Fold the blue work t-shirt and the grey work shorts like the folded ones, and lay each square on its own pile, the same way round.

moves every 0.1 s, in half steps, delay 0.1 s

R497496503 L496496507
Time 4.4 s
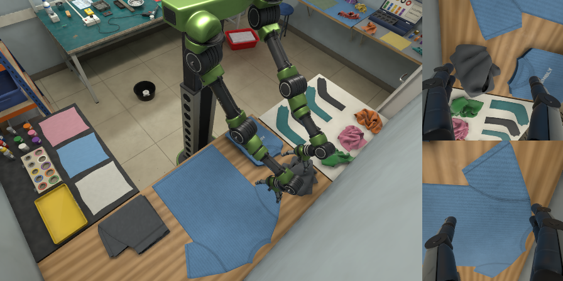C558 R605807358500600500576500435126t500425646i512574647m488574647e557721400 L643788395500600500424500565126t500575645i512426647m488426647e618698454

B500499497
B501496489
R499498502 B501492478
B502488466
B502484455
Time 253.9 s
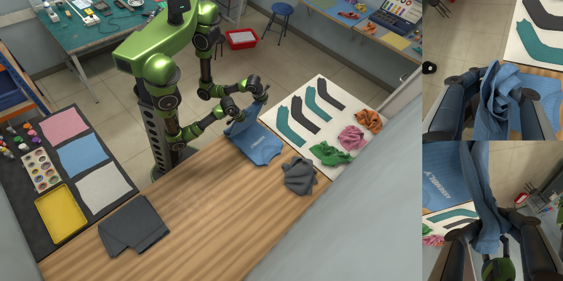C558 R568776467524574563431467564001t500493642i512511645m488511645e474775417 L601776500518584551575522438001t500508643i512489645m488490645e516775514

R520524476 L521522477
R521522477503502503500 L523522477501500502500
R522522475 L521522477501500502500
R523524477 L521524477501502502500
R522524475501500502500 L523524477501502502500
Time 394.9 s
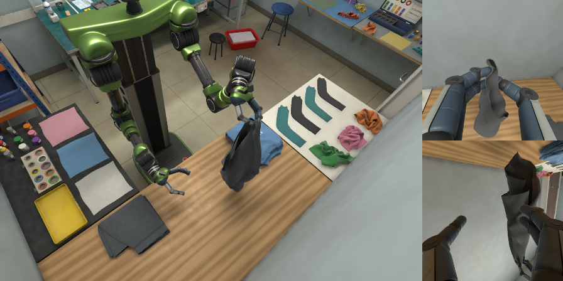C558 R490776355597517482518500598094t500444646i512555647m488555647e393779455 L557674376545540420413500451000t500503641i512491645m488491645e529732454

hold
hold
hold
hold
hold
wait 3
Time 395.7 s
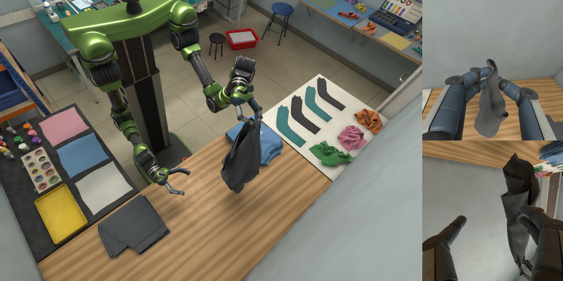C558 R490776355597517482518500598094t500444646i512555647m488555647e393779455 L557674376545540420413500451000t500503641i512491645m488491645e529732454

hold
hold
hold
hold
hold
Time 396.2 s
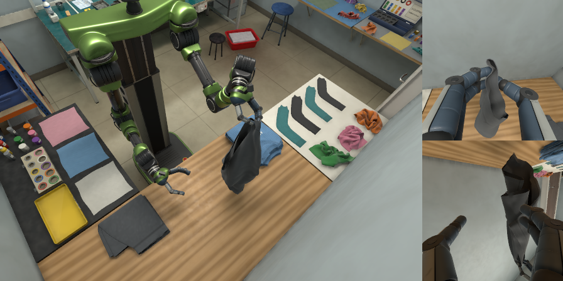C558 R490776355597517482518500598094t500444646i512555647m488555647e393779455 L557674376545540420413500451000t500503641i512491645m488491645e529732454

hold
hold
hold
hold
hold
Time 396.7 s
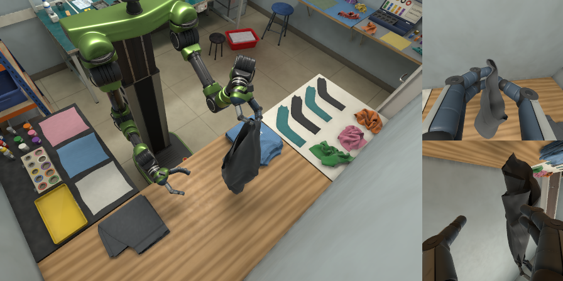C558 R490776355597517482518500598094t500444646i512555647m488555647e393779455 L557674376545540420413500451000t500503641i512491645m488491645e529732454

hold
hold
hold
hold
hold
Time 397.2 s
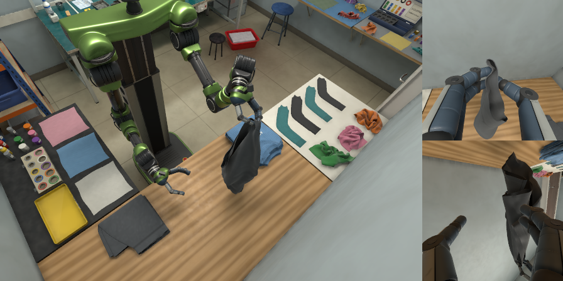C558 R490776355597517482518500598094t500444646i512555647m488555647e393779455 L557674376545540420413500451000t500503641i512491645m488491645e529732454

hold
hold
hold
hold
hold
